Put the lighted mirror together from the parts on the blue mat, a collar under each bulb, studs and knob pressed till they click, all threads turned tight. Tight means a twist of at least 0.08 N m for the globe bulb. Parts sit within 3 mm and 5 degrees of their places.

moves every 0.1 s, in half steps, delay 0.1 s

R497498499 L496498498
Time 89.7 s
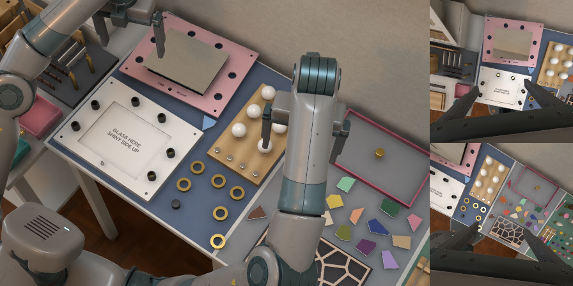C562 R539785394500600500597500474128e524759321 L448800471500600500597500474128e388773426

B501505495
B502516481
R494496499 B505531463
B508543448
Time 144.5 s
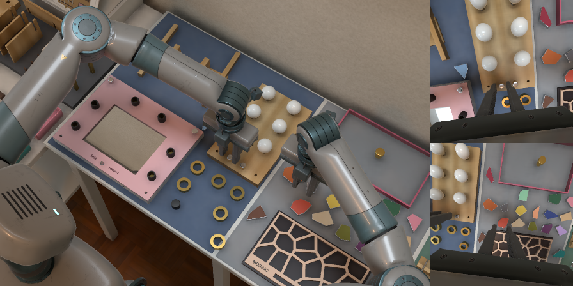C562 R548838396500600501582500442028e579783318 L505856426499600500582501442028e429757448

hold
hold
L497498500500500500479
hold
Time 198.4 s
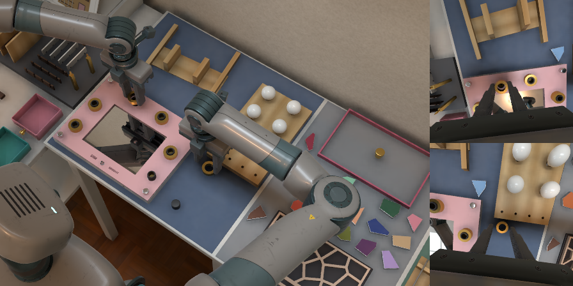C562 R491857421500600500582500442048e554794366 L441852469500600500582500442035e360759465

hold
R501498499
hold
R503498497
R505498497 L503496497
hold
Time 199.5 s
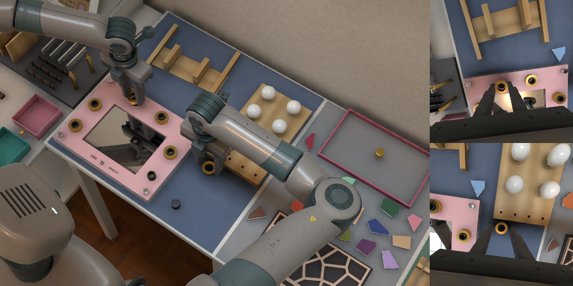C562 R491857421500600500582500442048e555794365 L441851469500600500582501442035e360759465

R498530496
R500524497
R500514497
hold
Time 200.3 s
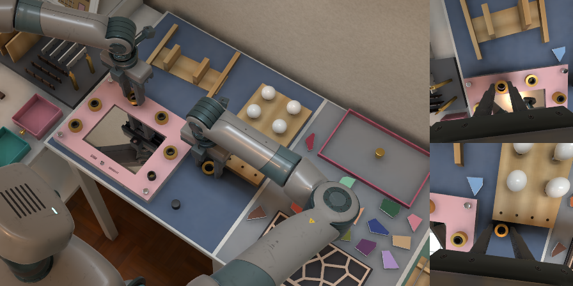C562 R491863421500600500582500442047e554798364 L441851469500600500582501442035e360759465

R500498497
R497492497
R491468495e498480509
R478442494e497462516
R450436487
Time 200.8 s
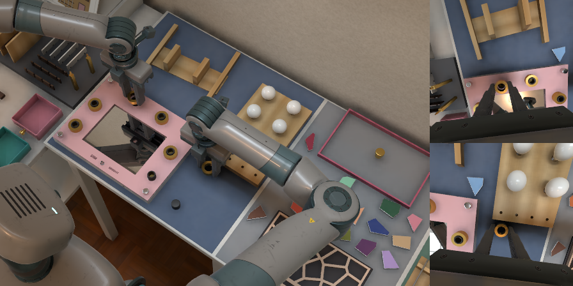C562 R491861421500600500582500442036e554797365 L441851469499600500582501442035e360759465

R417446479
R395464476
R387476474
R387486474
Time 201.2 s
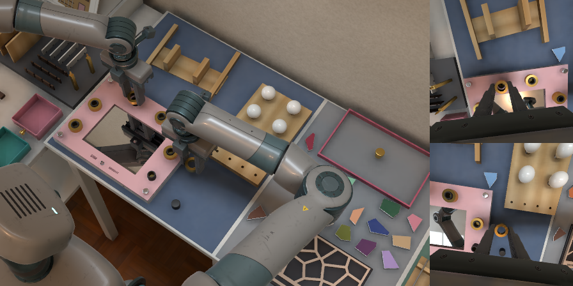C562 R476851418500600500582500442036e546791375 L441851469499600500582501442035e360759465

R392492473
R414502479
R438510485
R468510490
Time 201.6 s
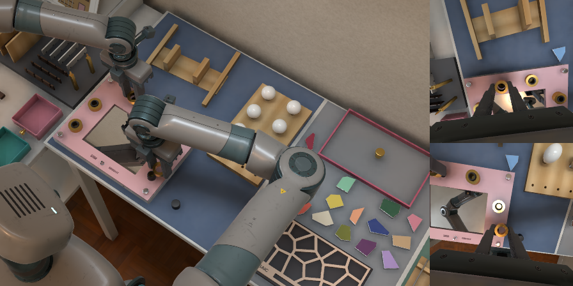C562 R458850414501600500582500442036e535793384 L441851469500600500582501442035e360759465

R487506494
hold
hold
hold
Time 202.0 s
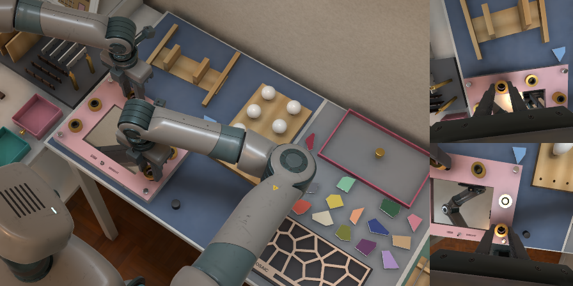C562 R455852413500600500582500442036e534793384 L441851469500600500582501442035e360759465

L500500497
R500500497
R500504497 L501504496
R500508497 L503506497
R500510497 L503508497
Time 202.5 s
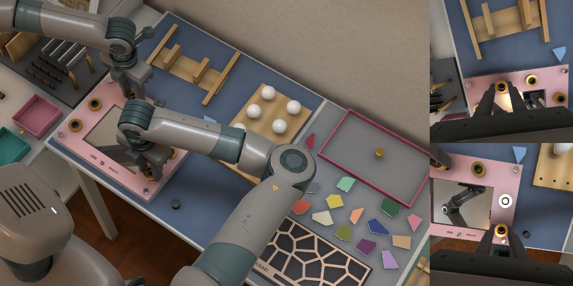C562 R455852413500600500582500442036e534794384 L441852469500600500582501442035e360759465

R500510497 L501508499
R500510497 L500510497
R500508497 L500510497
R500510497 L500510497
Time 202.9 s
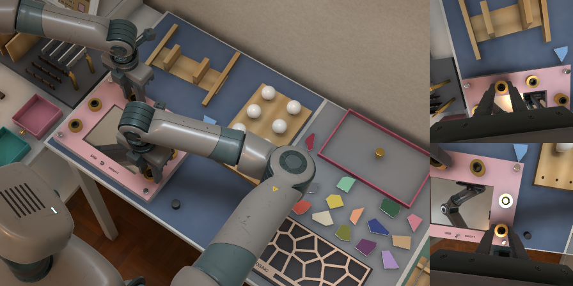C562 R455854413500600500582500442036e534795384 L441854469499600500582501442035e361760465

R500510497 L500510497
R500508497 L500508497
hold
hold
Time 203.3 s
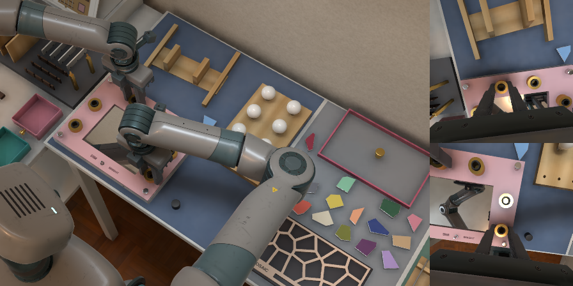C562 R455856413500600500582500442036e534796384 L441856469499600500582501442035e361762465

hold
hold
hold
R500500497
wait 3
R500498497500500500512 L501498499500500500513
hold
hold
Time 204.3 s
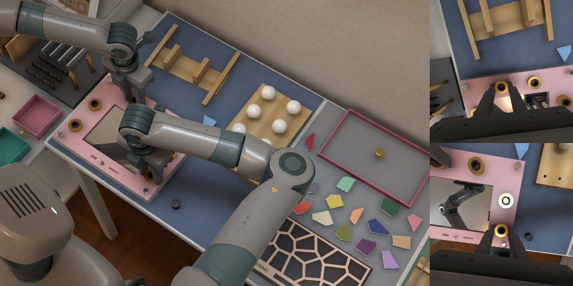C562 R455856413500600500582500442040e534797384 L441856469499600500582501442039e361762465

hold
R503494497
R514468496
R534444495 L501494496
R568438496 L505470494
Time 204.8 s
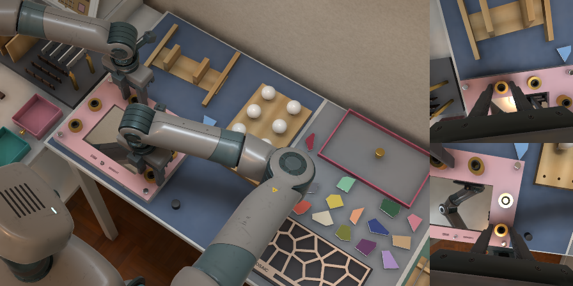C562 R455855413500600500582500442048e534796384 L441856469500600500582500442048e361762465

R597454493 L516444491e514466496
R619470493 L546438482
R626480492 L574448472
R627486493 L594466464
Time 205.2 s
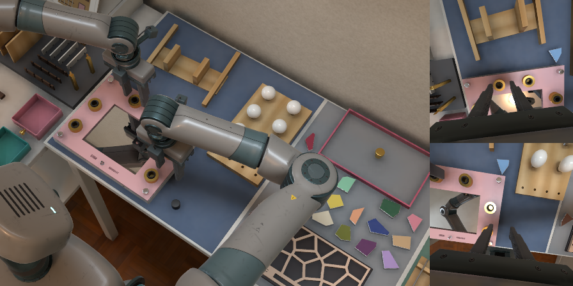C562 R470846413500600500582500442048e546790375 L444849468500600500582500442048e363757465

R626488494500500500504 L601478462
R626488494 L603486460e606496493
R626486494 L603490460500500500504e607498488
R626486494 L604488459e605500484
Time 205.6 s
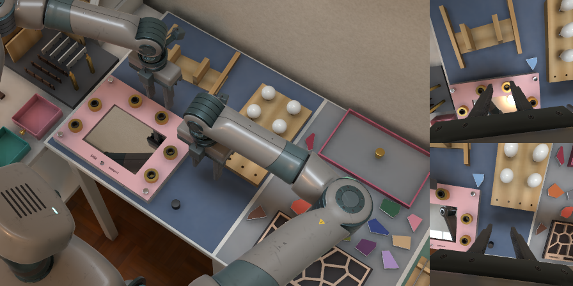C562 R496844412499600500582501442052e563787356 L464844461499600500582501442049e385754463

R626486494 L604490459e604502480
R624486493 L603490460
R624486493 L603490460
R624486493e530484436 L603490460
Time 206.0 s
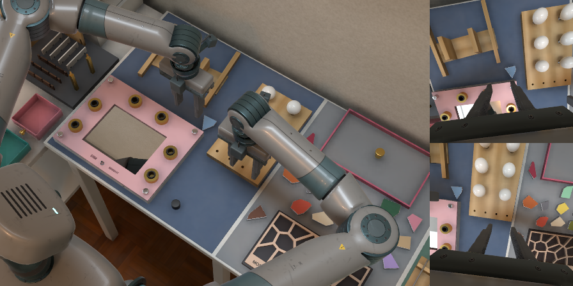C562 R519841411499600500582501442052e571785342 L483843454499600500582501442052e404755459

R624486496e526482440 L601490462
R619486496 L598492462
R609488495 L594496464
R583490497 L574506472e574516462
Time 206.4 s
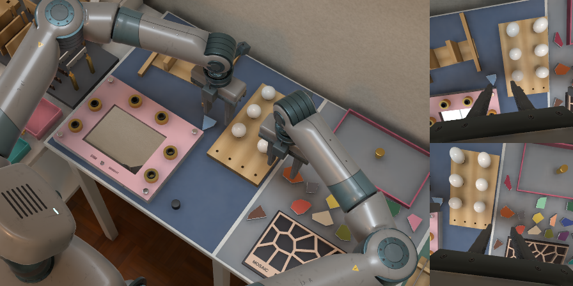C562 R539840410499600500582501442052e575782333 L500841448499600500582501442052e417756454

R555492498 L550512480
R525494499 L524510492
R508494500
hold
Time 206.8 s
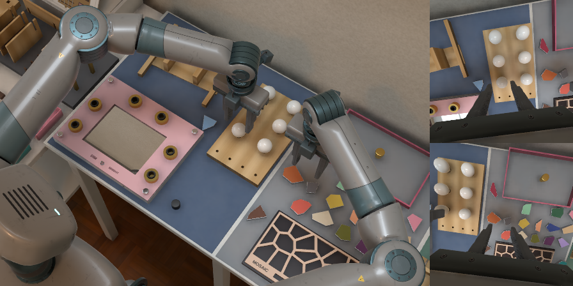C562 R551839410499600500582501442052e576781329 L511843443499600500582501442052e428758449

hold
hold
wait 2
R494498500 L496498499
L494498500
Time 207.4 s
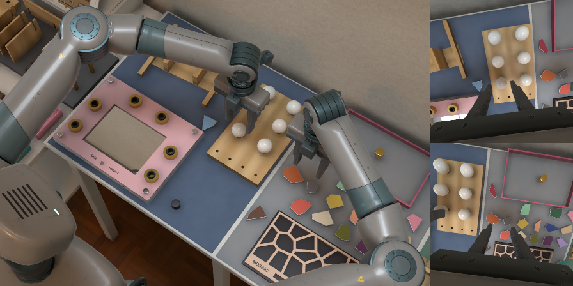C562 R552838410500600500582500442052e576781329 L511843444499600500582501442052e428758449

R494496500
hold
hold
hold
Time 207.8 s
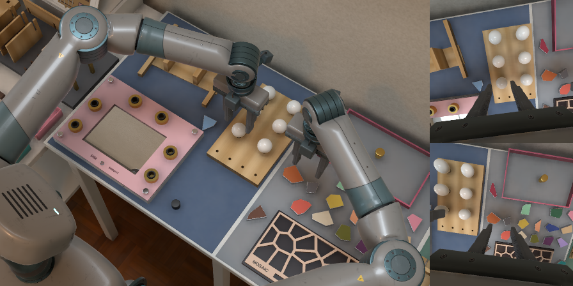C562 R551838410500600500582500442052e576781329 L511844444499600500582501442052e428758449

L497520497
L497542497
L497556497
L499552499
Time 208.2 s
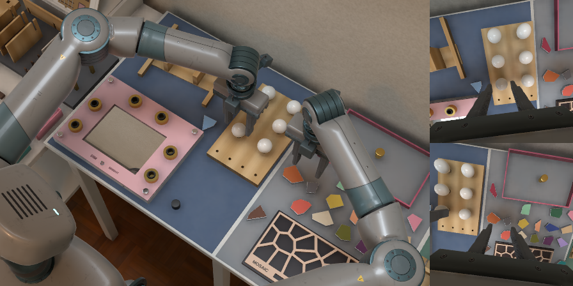C562 R551838410500600500582500442052e576781329 L511850443499600500582501442052e428762449

L497536497
L497522497
hold
L497502500
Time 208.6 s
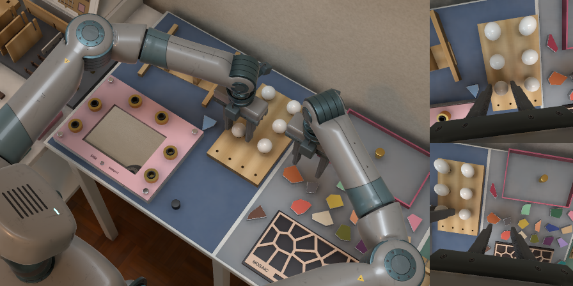C562 R551838410500600500582500442052e576781329 L511855443499600500582501442052e429765449

hold
L497498500500500500481
hold
hold
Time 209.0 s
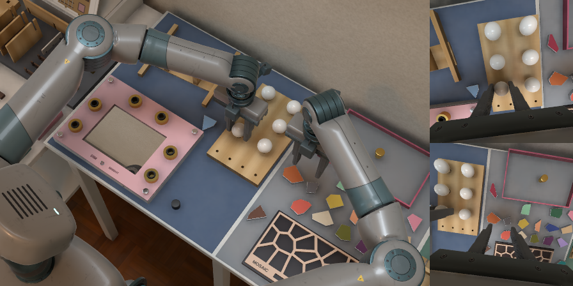C562 R551838410500600500582500442052e576781329 L511855443499600500582501442037e429766449

hold
R496498507 L496478499501498499500
R495500520 L496444499501496499500e496468499
R493500534 L473422500500492500500e475446507
R494500546 L436426502500490500500
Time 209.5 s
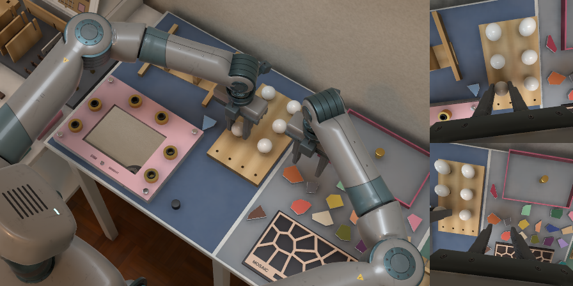C562 R551838411500600500582500442052e576781330 L511852443500600501582501443036e428763449

R493498553 L400448504500488500500
R490500559 L377474508497488500500
R492500560 L370490507497488500500e389480543
R492502560 L367498507499488501500e390482536
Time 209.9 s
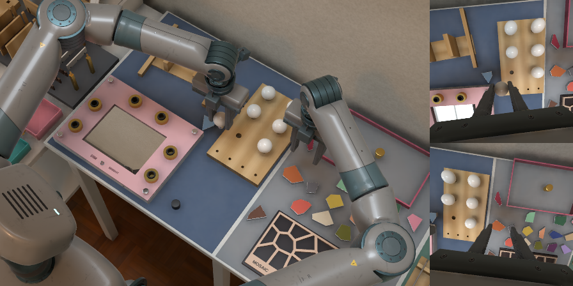C562 R550839420500600500582500442052e573781339 L496841444500600501586500449036e414754455

R493500558 L369500506499490501500
R493500558 L369500506499490501500
R495500560 L367500507499490501500
R495500560 L367500507499490501500e383494514
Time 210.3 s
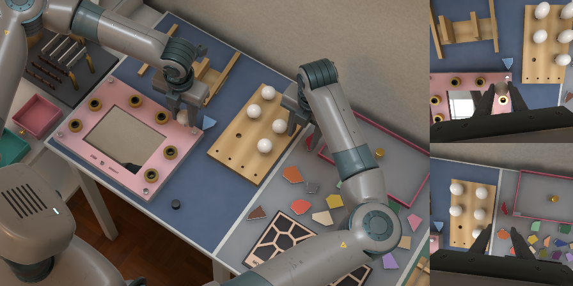C562 R550839431499600500582500442052e568781349 L473841446500600500589500455036e392750461

R493500558 L367500507499490501500
R493500558 L369500506499488501500
R493502558 L369502506500488503500
R493502558 L370500507500490503500
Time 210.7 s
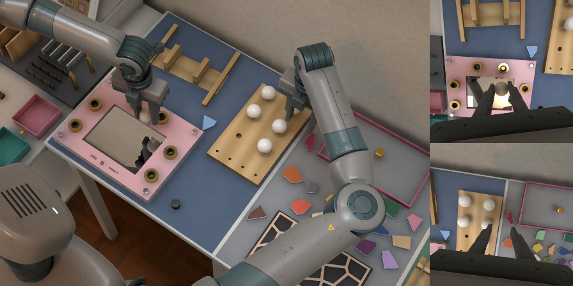C562 R549840444499600500582500442052e560781361 L447842448500600500592500462036e363750463

R495502557 L370500507500490503500e370506483
R496504555 L370500507500490500500e368510473
R496506550 L371500506500488500500
R497508543 L373504504499488501500
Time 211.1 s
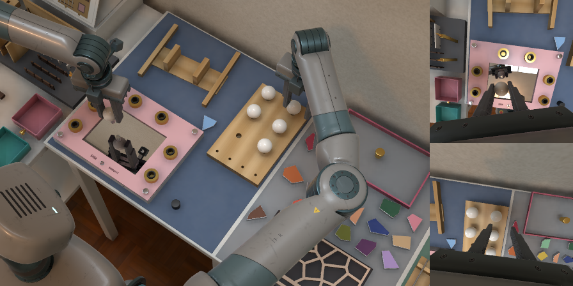C562 R548841454499600500582500442052e552780371 L423842449500600500595500468036e338752459

R496510531 L388508505499490501500
R498512520 L414516501500494503500
R500510508 L448516499
L474510499
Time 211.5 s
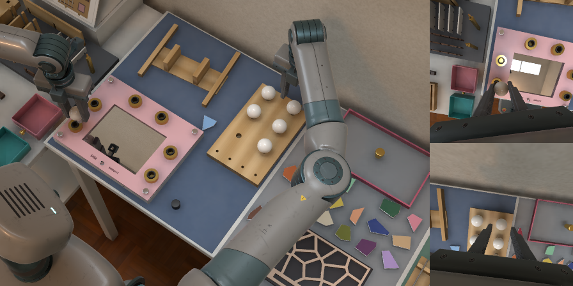C562 R547843460500600500582500442052e548781375 L405844450500600500596500473036e323756453

R503502497
hold
L501498499
hold
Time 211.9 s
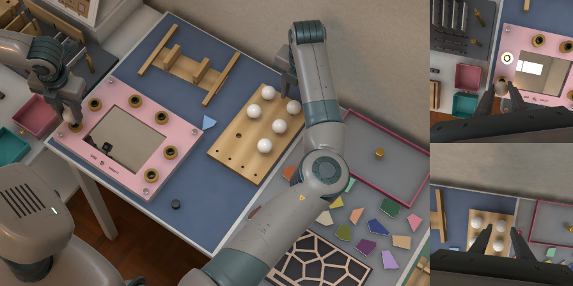C562 R547844460500600500582500442052e548781375 L402845450499600500596501473036e320758452

hold
hold
R504498496 L504498496
L505498497
hold
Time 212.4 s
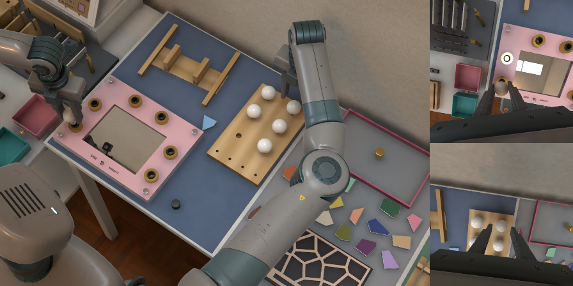C562 R548844460500600500582500442052e548781375 L403845450499600500596501473036e321758452

hold
hold
R498520496e496508502
R498540496e495518503
R498554496e493530502
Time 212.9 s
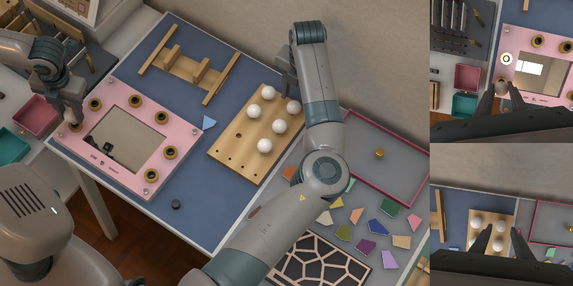C562 R548844460500600500582500442052e548781375 L403845450499600500596501473036e321757452

R500552497e492528503
R500538497
R500522497
hold
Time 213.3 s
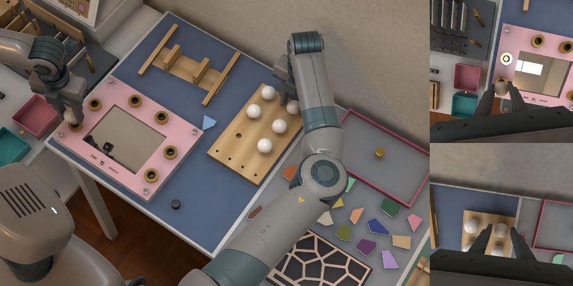C562 R547854460500600500582500442052e547786374 L403845451499600500596501473036e321758452

hold
hold
R500498497500500500481
hold
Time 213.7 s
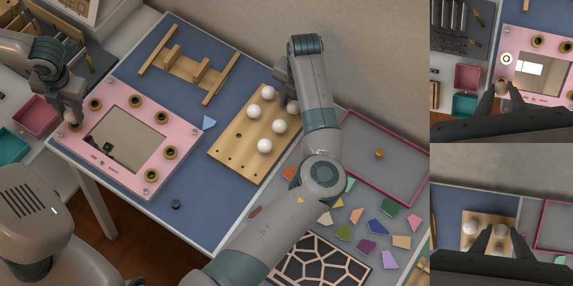C562 R547855460500600500582500442052e547786374 L403845450499600500596501473036e321758452

hold
hold
R500478497500498500500
R500442497500494500500
R488412495501492501500
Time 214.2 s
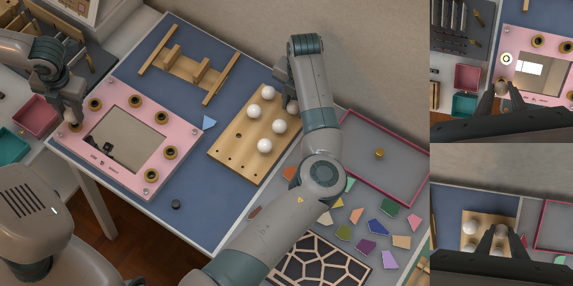C562 R547854460500600500582500442037e547786375 L403845450499600500596501473036e321758452

R467400495501488501500
R434418492500488500500
R403446494500486500500
R382476491500486500500e481492521 L500498497
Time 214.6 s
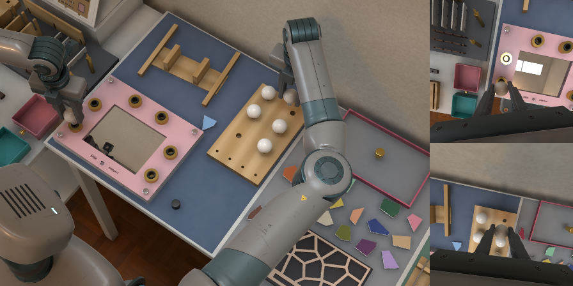C562 R542839460500600501585501448037e548779374 L403845450499600500596501473036e321758452

R372492490500486500500e476498524
R370498489499488501500e469502529
R369498490499488501500
R370500489499488501500
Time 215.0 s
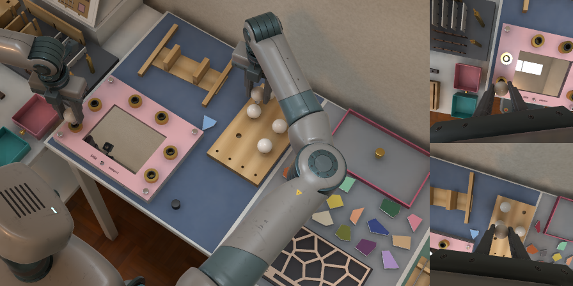C562 R520836459501600501589500455037e545778377 L403845450499600500596501473036e321757452

R369498490500488503500
R369498490501488501500
R372498490501488501500
R370500489500486500500e440502540
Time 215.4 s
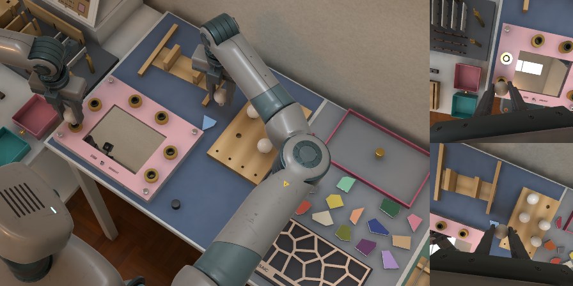C562 R493836457500600501593500463037e535779385 L403845450499600500596501473036e321757452

R371500492499488501500e433500542
R373506491499488501500e427504542
R376520491499488501500e430512536
R402536490500490500500e443520527
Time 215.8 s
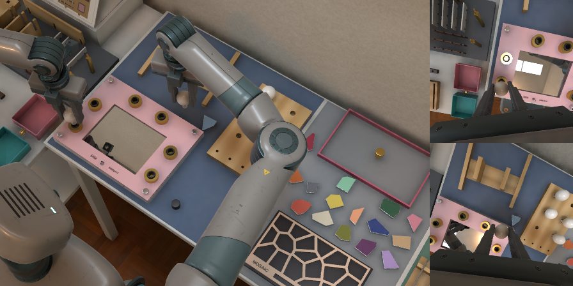C562 R473837457500600500595500469037e526779391 L403845450499600500596501473036e321757452

R440548492e464532516 Le500498500
R476540497501498501500
R494524497
hold
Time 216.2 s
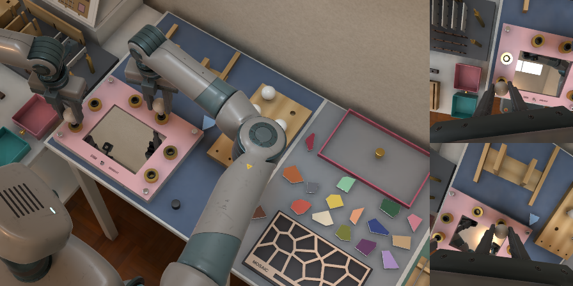C562 R460844456500600500596500473037e519783394 L403845450499600500596501473036e321757452

hold
hold
hold
hold
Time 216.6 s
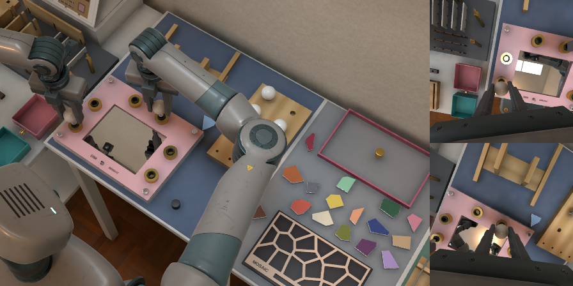C562 R460845456500600500596500474037e519784394 L403845450499600500596501473036e321756452

hold
R501498499
hold
R501498499
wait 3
R501498496 L501500499
R501502496 L501502499
R501506496 L501506499
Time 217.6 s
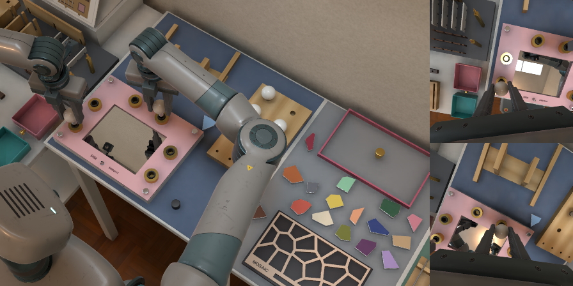C562 R460845456500600500596500474037e519784394 L403845450499600500596501473036e321757452

R501508496 L501508499
R500508497 L501510499
R500508497 L500508497
R501508499 L500508497
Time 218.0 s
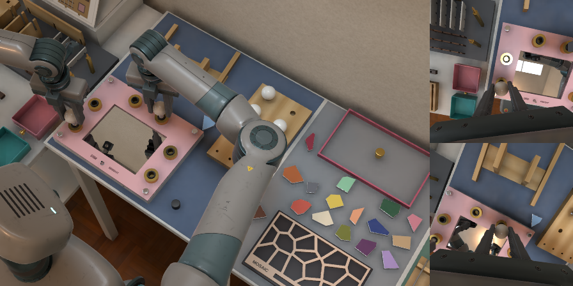C562 R460847456500600500596500474037e519785394 L403847451499600500596501473037e322757453

R501506499 L500506497
hold
L500498497
L501498499
hold
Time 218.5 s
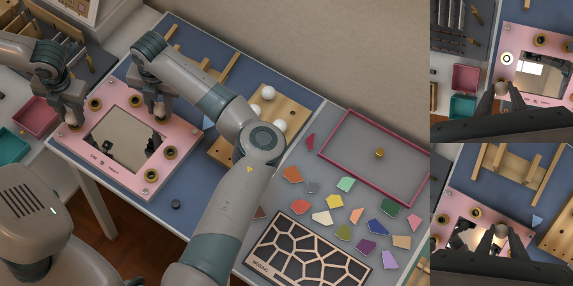C562 R460848456500600500596500474037e519786394 L403848450499600500596501473036e322758453

R501498496
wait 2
R501498496500504500500 L501498499500508500500
R501500496500520500500 L501500499500546500500
R501502496500538500500 L501502499501592499500
